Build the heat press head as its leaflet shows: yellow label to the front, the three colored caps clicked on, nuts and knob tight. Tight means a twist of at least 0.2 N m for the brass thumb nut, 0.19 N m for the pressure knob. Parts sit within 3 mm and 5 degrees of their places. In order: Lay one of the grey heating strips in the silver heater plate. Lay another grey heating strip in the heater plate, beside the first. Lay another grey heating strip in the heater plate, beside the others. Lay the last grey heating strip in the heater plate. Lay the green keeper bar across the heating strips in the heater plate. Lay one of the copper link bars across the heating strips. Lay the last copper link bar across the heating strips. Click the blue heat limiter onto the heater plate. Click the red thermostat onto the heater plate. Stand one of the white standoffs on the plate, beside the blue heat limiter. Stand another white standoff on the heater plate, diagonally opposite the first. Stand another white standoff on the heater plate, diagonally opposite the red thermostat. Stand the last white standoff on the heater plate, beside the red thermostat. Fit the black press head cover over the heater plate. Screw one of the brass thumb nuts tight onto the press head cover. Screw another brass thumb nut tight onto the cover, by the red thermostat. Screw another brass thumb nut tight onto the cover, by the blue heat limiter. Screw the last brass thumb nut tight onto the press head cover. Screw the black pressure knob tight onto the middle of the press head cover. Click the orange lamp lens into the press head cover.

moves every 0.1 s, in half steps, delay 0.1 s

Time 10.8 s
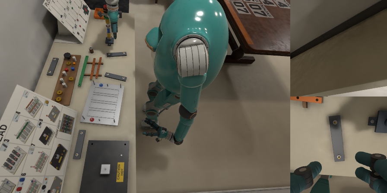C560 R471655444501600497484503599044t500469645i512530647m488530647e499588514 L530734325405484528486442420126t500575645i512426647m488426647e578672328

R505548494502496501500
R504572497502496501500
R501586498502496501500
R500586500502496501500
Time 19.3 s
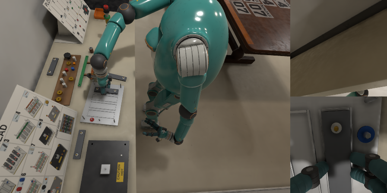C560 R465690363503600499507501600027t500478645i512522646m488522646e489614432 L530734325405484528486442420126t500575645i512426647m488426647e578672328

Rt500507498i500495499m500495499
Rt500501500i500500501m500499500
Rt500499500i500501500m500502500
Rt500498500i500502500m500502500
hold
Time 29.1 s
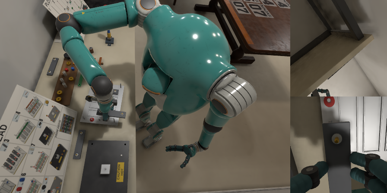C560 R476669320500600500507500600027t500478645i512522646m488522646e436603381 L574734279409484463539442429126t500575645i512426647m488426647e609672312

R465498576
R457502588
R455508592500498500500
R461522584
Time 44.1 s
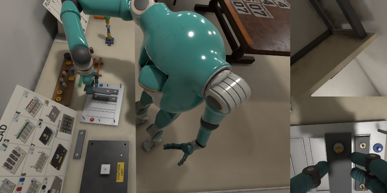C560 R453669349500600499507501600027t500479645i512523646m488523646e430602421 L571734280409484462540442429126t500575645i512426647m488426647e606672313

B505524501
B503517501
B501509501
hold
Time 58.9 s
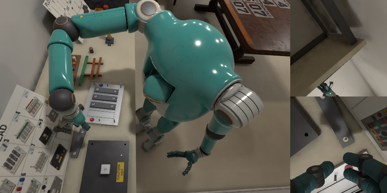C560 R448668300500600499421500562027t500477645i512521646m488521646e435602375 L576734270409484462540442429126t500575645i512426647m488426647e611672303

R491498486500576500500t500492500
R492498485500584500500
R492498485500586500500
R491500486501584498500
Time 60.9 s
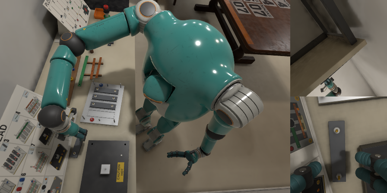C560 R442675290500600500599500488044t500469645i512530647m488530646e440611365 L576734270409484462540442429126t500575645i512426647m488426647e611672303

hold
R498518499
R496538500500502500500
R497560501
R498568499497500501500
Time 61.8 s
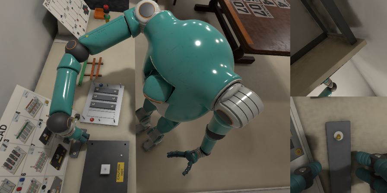C560 R441691290501600499599499488044t500469645i512530647m488530646e443620364 L576734270409484462540442429126t500575645i512426647m488426647e611672303

R500512500
Rm500502501
Rt500499501
Rm500503501
Rt500503500i500496500m500497500
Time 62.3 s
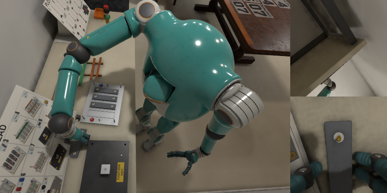C560 R441694290501600499599499488042t500470645i512530646m488529647e444621364 L576734270409484462540442429126t500575645i512426647m488426647e611672303

Rt500504500i500495500m500495500
Rt500505500
Rt500505500i500495500m500495500
Rt500505500i500495500m500495500
Rt500505500i500495500m500499500
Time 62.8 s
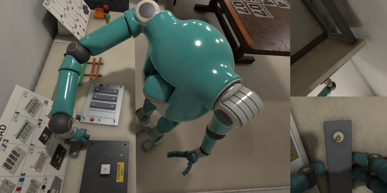C560 R441694290500600499599500488034t500474645i512525646m488525647e444621364 L576734270409484462540442429126t500575645i512426647m488426647e611672303

Rt500505500i500495500m500501500
Rt500505500i500499500
R501506503t500505499i500497499m500495499
Rt500510497i500492498m500490498
R501504503t500514494i500487496m500487496
R502490501m500489497
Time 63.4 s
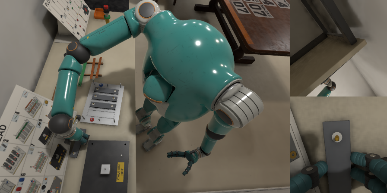C560 R441694290500600499599500488028t500477645i512522646m488522646e444621364 L576734270409484462540442429126t500575645i512426647m488426647e611672303

R501472503501498498500t500515495i500488497m500488497
R501448503500482500500
R504436509500464500500t500514495
R512434520500448500500
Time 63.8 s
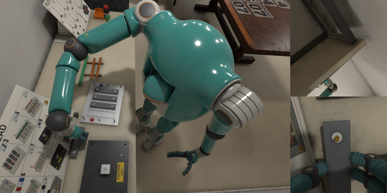C560 R442684291500600499600500501027t500478645i512522646m488522647e441616366 L576734269409484462540442429126t500575645i512426647m488426647e611672303

R517438532500438500500
R525452547500434500500
R530464556501432498500
R533478562501432498500
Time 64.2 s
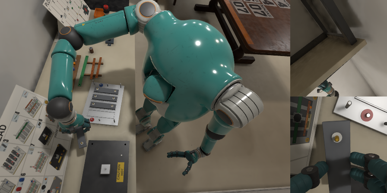C560 R446674299500600499591501542027t500478645i512522646m488522647e438610372 L576734269409484462540442429126t500575645i512426647m488426647e611672303

R536490566500432500500
R538500567500432500500
R536508566501432498500
R534518565503432499500
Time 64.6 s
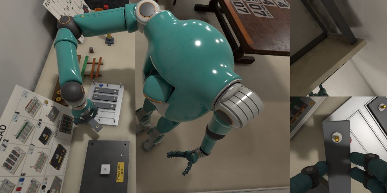C560 R455673315500600499553501585027t500478645i512522646m488522647e434607387 L576734270409484462540442429126t500575645i512426647m488426647e611672303

R531528559501434498500
R524542541501440498500
R514552525500448500500
R505550512501470498500
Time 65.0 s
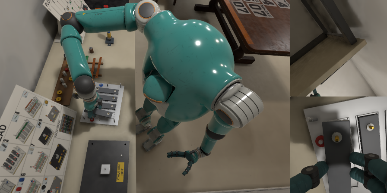C560 R459680324501600500514500599027t500478645i512522646m488522647e434609394 L576734270409484462540442429126t500575645i512426647m488426647e611672303

R501540503501490498500
R500524500
hold
hold
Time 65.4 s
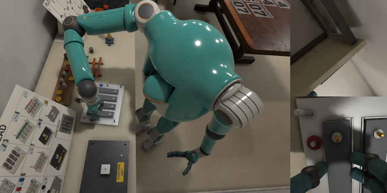C560 R460687325501600500505500600027t500478645i512522646m488522647e435613394 L576734269409484462540442429126t500575645i512426647m488426647e611672303

hold
R501504503501502498500
R500510504502502496500
R501510503
R502506501
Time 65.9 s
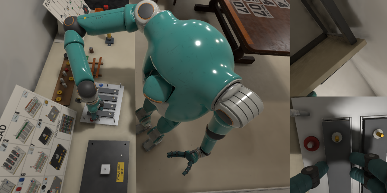C560 R460689326503600501506499600027t500478645i512522646m488522647e435614395 L576734270409484462540442429126t500575645i512426647m488426647e611672303

R500504500
R500504500
R500504500
hold
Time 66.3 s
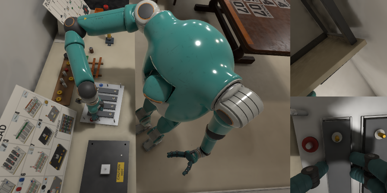C560 R460690325503600501506499600027t500478645i512522647m488522647e435615395 L576734270409484462540442429126t500575645i512426647m488426647e611672303

hold
R499500502503500499500
hold
R500502500
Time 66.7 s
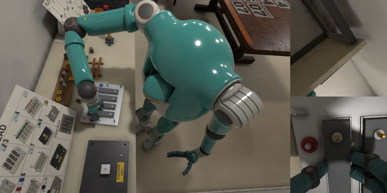C560 R460690326503600502506498600027t500478645i512522647m488522647e435615394 L576734270409484462540442429126t500575645i512426647m488426647e611672303

R500502500502500501500
hold
hold
hold
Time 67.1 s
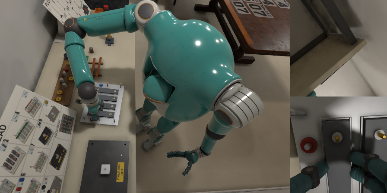C560 R460690326503600503506497600027t500478645i512522647m488522647e435615394 L576734269409484462540442429126t500575645i512426647m488426647e611672303

Rt500507498i500493498m500494498
Rt500501500i500499500m500499500
Rt500499500i500502500m500502500
Rt500498500i500503500m500503500
Rt500498500i500503500m500503500
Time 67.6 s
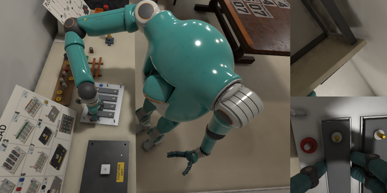C560 R460690326503600503506497600030t500476645i512523647m488523647e435615394 L576734270409484462540442429126t500575645i512426647m488426647e611672303

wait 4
Ri500502500
R500492500
R500480500m500502500
R500470500500512500500
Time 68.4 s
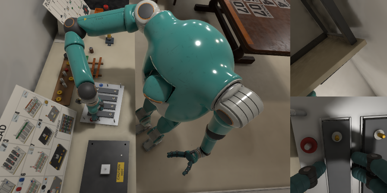C560 R460690326503600503506497600033t500475645i512525647m488525647e435615394 L576734270409484462540442429126t500575645i512426647m488426647e611672303

R499464502500530500500t500499500m500501500
R497458501500546500500i500499500
R496452498502558501500m500499500e494476503
R492448498502566501500t500499500
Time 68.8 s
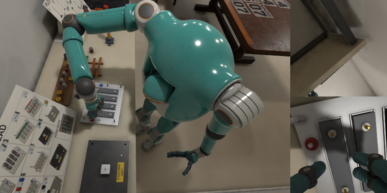C560 R460682326503600502526497596035t500474645i512526647m488527647e434612395 L576734270409484462540442429126t500575645i512426647m488426647e611672303

R486448497502568501500
R478454495502568501500
R467468494503566499500
R459482492503564499500
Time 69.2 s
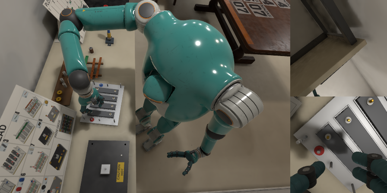C560 R456670325503600501574497567035t500473645i512525647m488526647e433606397 L576734270409484462540442429126t500575645i512426647m488426647e611672303

R457492491502558501500
R464500495500548500500
R475506496500534500500
R486506497500520500500
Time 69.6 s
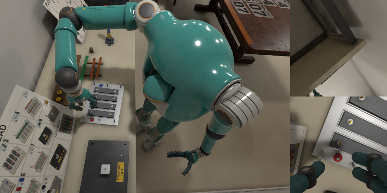C560 R448669324504600501593496536035t500473645i512525647m488526647e433606397 L576734270409484462540442429126t500575645i512426647m488426647e611672303

R495504497500508500500
hold
hold
hold
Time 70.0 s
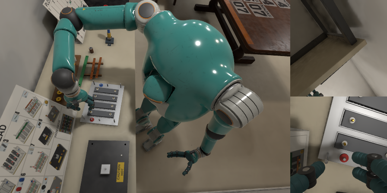C560 R446669323504600501596496527035t500473645i512525647m488526647e433606397 L576734270409484462540442429126t500575645i512426647m488426647e611672303

B498498495
B492494482
B485487465
B478482449
R501498507 B474479441
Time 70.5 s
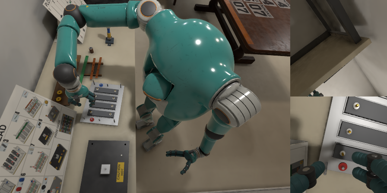C560 R446670332505600501597495522035t500473645i512525647m488526647e437606407 L572735272407484467536442427126t500575645i512426647m488426647e609672304

B474479440
B477481447
B483486460
B490493477
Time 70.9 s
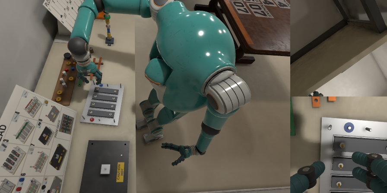C560 R450669365504600499600496505035t500473645i512525647m488526647e454606440 L564734284403484483523442422126t500575645i512426647m488426647e605672308

hold
hold
hold
hold
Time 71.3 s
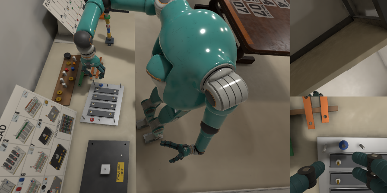C560 R451669372504600499600496501035t500473645i512525647m488526647e458606447 L562734286402484487520442421126t500575645i512426647m488426647e605672309

hold
hold
hold
R487496511t500503500i500498500m500497500
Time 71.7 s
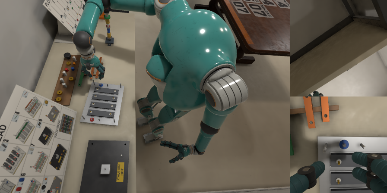C560 R451669372504600499600496501035t500473645i512525647m488526647e458606447 L562734286402484487520442421126t500575645i512426647m488426647e605672309

R476494526t500504499i500497499m500496499
R458494541t500502500i500498500m500498500
R445498555t500504499i500496499m500496499
R433500564t500500501i500500501m500501500
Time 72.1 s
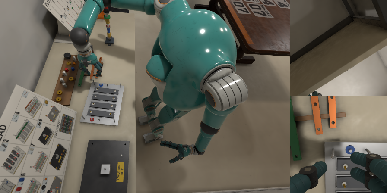C560 R446668377505600499600495501030t500476645i512523646m488523647e459605451 L562734286402484487520442421126t500575645i512426647m488426647e605672309

R431504568m500501500
R433512569m500501500
R438522563t500499500
R451536547
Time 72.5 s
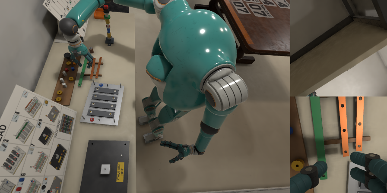C560 R431670391505600499600495501030t500476646i512523647m488523646e462603458 L562734286402484487520442421126t500575645i512426647m488426647e605672309

R468548531503500499500
R485546515
R495536504
R499520502499500502500
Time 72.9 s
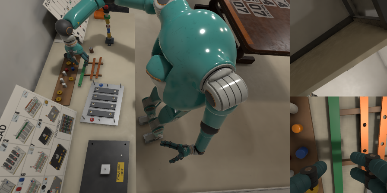C560 R424680399506600500600494501030t500476646i512523647m488523646e463608459 L562734286402484487520442421126t500575645i512426647m488426647e605672309

hold
R500500500
hold
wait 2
R500502500
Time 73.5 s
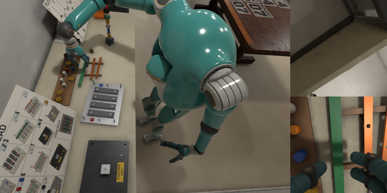C560 R424681399505600500600495501030t500476646i512523647m488523646e463608459 L562734286402484487520442421126t500575645i512426647m488426647e605672309

R499512497
R499524497
R501536498
R501542498
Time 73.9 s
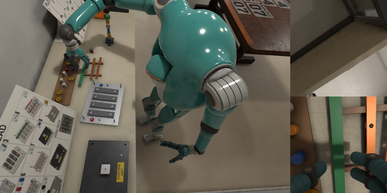C560 R424685399505600500600495501030t500476646i512523647m488523646e463609458 L562734286402484487520442421126t500575645i512426647m488426647e605672309

R500536500
R500526500
R500514500
R500504500
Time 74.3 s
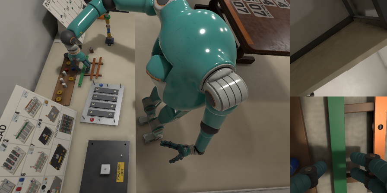C560 R424692398505600500600495501030t500476646i512523647m488523646e464613457 L562734286402484487520442421126t500575645i512426647m488426647e605672309

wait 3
Rt500504500i500495499m500496500
Rt500505500i500494499m500495500
Rt500505500i500494500
Rt500505500i500495500m500495500
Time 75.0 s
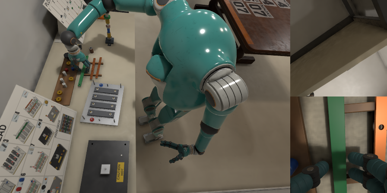C560 R424692398505600500600495501023t500479646i512519646m488520646e464613457 L562734286402484487520442421126t500575645i512426647m488426647e605672309

Rt500505500i500495500m500495500
Rt500505500i500495500m500495500
Rt500505500i500500499m500495500
Rt500503499i500497499m500498499
Rt500506497i500494498m500495498
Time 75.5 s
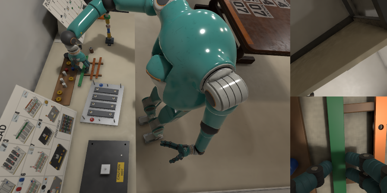C560 R424692398505600500600495501015t500484646i512516647m488516647e464613457 L562734286402484487520442421126t500575645i512426647m488426647e605672309

Rt500509495i500491497m500493496
R500498500t500509496i500492497
R500484500t500510496i500492497m500492497
R501468498
R506450488
R518442473500502500500m500493498
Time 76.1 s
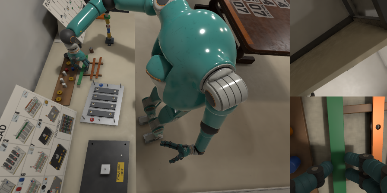C560 R424689398505600500600495501013t500484645i512515646m488515646e463612458 L562734286402484487520442421126t500575645i512426647m488426647e605672309

R533446454
R546456436501502498500
R557470421501504498500
R560480414
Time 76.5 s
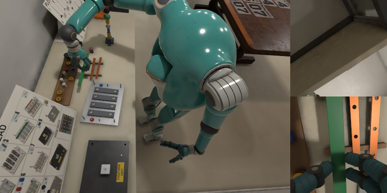C560 R432677387505600500600495499013t500485645i512515646m488515646e461608453 L562734286402484487520442421126t500575645i512426647m488426647e605672309

R563492413500502500500e483506446
R563496413500502500500e484508440
R564498411500504500500e485512434
R563500413e489516429
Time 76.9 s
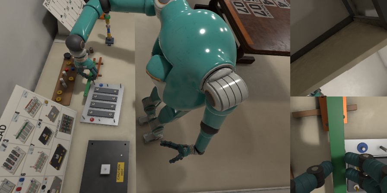C560 R444675370505600500600495498013t500485645i512515646m488515646e458609443 L562734286402484487520442421126t500575645i512426647m488426647e605672309

R562504415498502499500e494516425
R560508419498502499500
R552518430
R539526446500502500500
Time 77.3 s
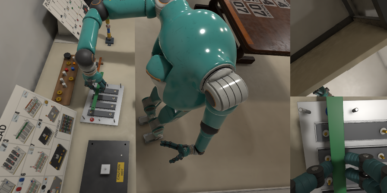C560 R458676352505600500600495495013t500485645i512515646m488515646e456613427 L562734286402484487520442421126t500575645i512426647m488426647e605672309

R523534469
R511532488
R501520498
R500506500
